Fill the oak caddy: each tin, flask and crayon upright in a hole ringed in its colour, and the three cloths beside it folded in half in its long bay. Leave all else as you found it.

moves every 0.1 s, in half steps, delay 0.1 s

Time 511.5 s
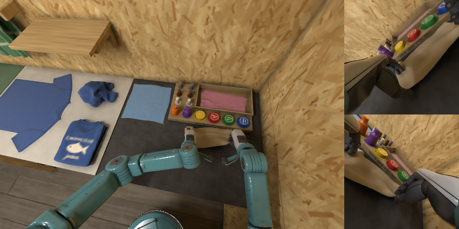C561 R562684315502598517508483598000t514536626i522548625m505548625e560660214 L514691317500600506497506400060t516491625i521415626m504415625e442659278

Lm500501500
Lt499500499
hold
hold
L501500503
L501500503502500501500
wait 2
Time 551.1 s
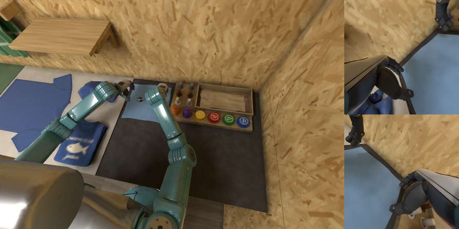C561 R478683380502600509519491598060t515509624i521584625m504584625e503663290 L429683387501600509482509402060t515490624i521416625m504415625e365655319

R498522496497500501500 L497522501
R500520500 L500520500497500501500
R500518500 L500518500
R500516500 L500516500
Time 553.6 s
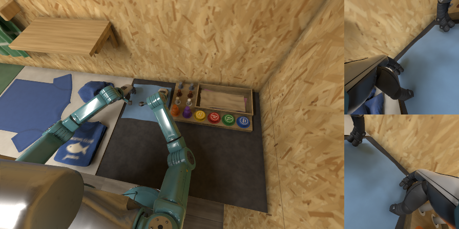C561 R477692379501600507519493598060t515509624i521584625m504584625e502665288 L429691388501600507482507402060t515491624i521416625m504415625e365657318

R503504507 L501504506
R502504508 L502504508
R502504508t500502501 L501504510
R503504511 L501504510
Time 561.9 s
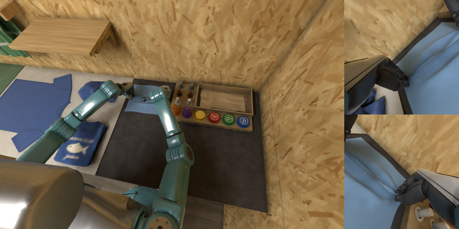C561 R480691383500600502519498598000t514536625i521549625m504547625e501661292 L429691392500600502481502402000t515465625i521450625m505451626e369654320

R501490498 L498490499
R501490498 L498490499501500498500
R498490499503500499500 L500490500503500499500
R498488499e509496501 L501490498
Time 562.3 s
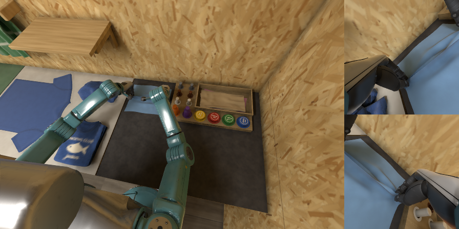C561 R480689382500600502519498598000t514536625i521549625m504547625e501661292 L429689392501600503481503402000t516465625i521450625m505452626e368654320

R501488498503500499500 L501486498503500499500
R501486498503500499500 L501486498503500499500
R498486499503500499500 L498486499503500499500
R500484500503500499500 L498484499503500499500
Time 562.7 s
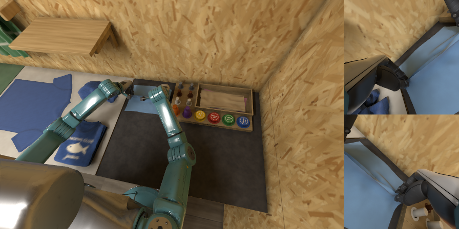C561 R480687382501600505519495598000t514536625i521549625m504547625e502661292 L429687392501600504482504402000t516464625i521450625m505452626e368654320

R500482500506500499500 L498482499506500499500
R501482498506500499500 L500482500506500499500
R499484497506500499500 L499482497506500499500
R499482497506500499500 L499480497506500499500
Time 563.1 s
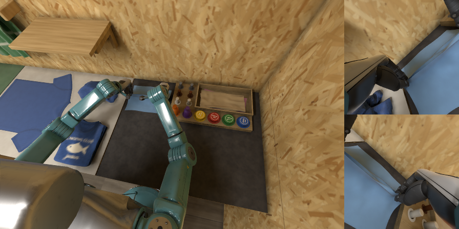C561 R480683382501600508519492598000t514536625i521549625m504547625e503661291 L429683392501600508481508402000t516464625i521450625m505452626e367653320

hold
R500496500 L500496500
hold
hold
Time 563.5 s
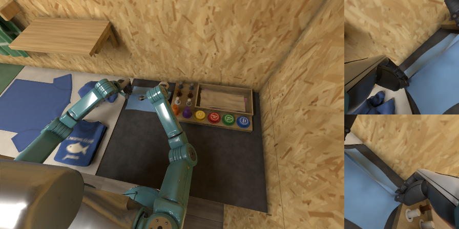C561 R479681382502599510519490598000t514536625i521549625m504547625e503661291 L429681391502599510482510402000t516464625i521450625m505452626e366653320

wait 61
R500490500503500499500 L500488500503500499500
R500478500506500499500 L500478500506500499500e492490505
R501474498506500499500 L500474500507500500500
R501474498506500499500e515490502 L500476500507500500500
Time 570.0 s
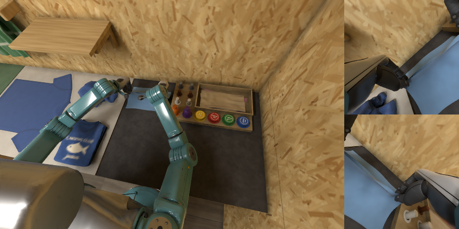C561 R479678382502599513519487597000t514536625i521549625m504547625e504661291 L429678391503599513482513403000t516464625i521450625m505452626e365652320

R500474500506500499500e519488503 L500474500506500499500
R500474500507500500500e517488503 L498474499506500499500
R500474500506500499500 L499474497506500499500
R500474500506500499500 L501474498506500499500
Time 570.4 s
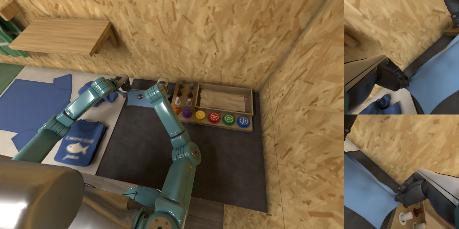C561 R480672382503598517519482597000t514536625i521549625m504547625e507659292 L429672391503598517482518403000t516464625i521450625m505452626e364651321

R502474501506500499500 L503474499506500499500
R503474499506500499500 L501474498506500499500
R501472498506500499500 L501474498506500499500
R500474500506500499500 L500474500507500500500
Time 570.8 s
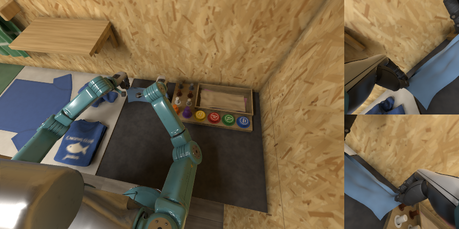C561 R480666382504597522518478596000t514536625i521549625m504547625e508657292 L429666391504597522482522404000t516464625i521450625m505452626e363650322

R502474504506500499500 L502472501507500500500
R504472505506500499500 L504470500506500499500
R506468506507498500500 L506468502506498499500
R507468507507498500500e517478506 L508470503506498499500
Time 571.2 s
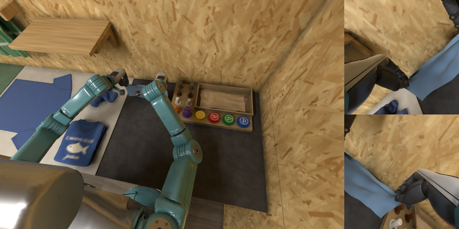C561 R480661383505597526518474595000t514536625i521549625m504547625e508656293 L430660391505596526482526405000t516464625i521450626m505452626e363648322

R510468511506498499500e525470509 L510470504506498499500
R510470514506498499500e518472509 L510468504506498499500
R511472516506498499500 L508472505506498499500
R512472515506498499500 L510474506506498499500
